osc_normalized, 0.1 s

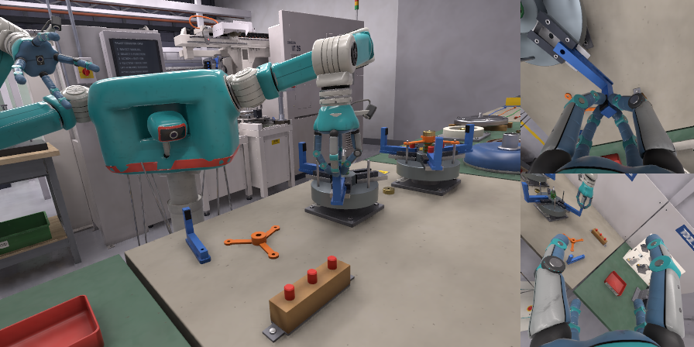R 368 -80 399, 40 79 -46, 85 -51 -15, 126, tips 0 -73 123, 72 0 123, 0 72 123, -72 0 123. L 403 473 165, 3 0 -100, 29 96 1, 10, tips 0 11 123, 12 0 123, 0 -12 123, -13 0 123. Base. Camera 982 368 330, -96 -8 -27, -6 99 -9

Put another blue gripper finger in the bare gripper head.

[0.000, 0.000, 0.000, 0.000, 0.000, 0.000, -1.00, 0.000, 0.000, 0.000, 0.000, 0.000, 0.000, 0.000, 0.000, 0.000, 0.000, 0.000, 0.000, -0.054, 0.015, 0.000, 0.000, 0.000, 0.000, 1.00, 0.000, 0.000, 0.000, 0.000, 0.000, 0.000, 0.000, 0.000, 0.000, 0.000, 0.000, 0.000, 0.000, 0.000, 0.000]
